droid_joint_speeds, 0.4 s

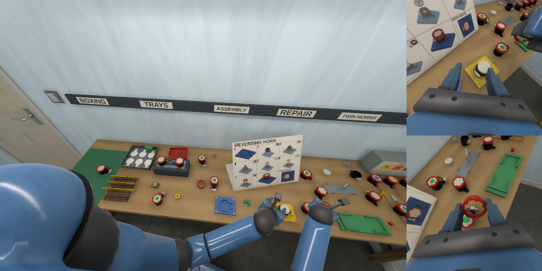R joints 16 2 100 -22 -58 -151, 561 -428 932, 57 -50 -65, -65 -76 1, 52. L joints -52 11 87 -23 -48 -151, 493 -212 930, 69 -41 -59, -51 -86 0, 57. Torso joints 743. Base. Head 20 44. Camera 108 27 1673, 68 25 -70, 34 -94 0

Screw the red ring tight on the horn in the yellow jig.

[0.00, 0.08, 0.17, 0.38, -0.81, -0.32, 0.54, 0.08, -0.58, 0.76, -0.02, -0.19, 0.00, 0.40, 0.000, 0.000, 0.000, 0.000, 0.00, 0.00]
